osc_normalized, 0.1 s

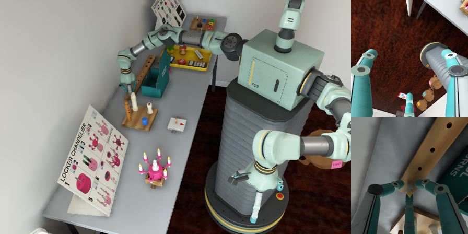R 290 -746 44, 1 0 -100, -48 87 0, 29, tips 0 -22 146, 20 11 147, -20 11 147. L 555 257 402, 0 0 -100, 0 -100 0, 142, tips 0 82 147, 71 -41 147, -71 -41 147. Base. Camera 1043 420 1236, -48 -50 -72, -70 71 -2

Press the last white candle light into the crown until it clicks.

[0.000, 0.000, 0.000, 0.000, 0.000, 0.000, 0.71, 0.000, 0.013, 0.003, -0.016, -0.009, 0.000, 0.016, -0.010, 0.000, 0.000, 0.000, 0.000, 0.000, 0.000, 0.000, -1.00, 0.000, 0.000, 0.000, 0.000, 0.000, 0.000, 0.000, 0.000, 0.000, 0.000, 0.000, 0.000]
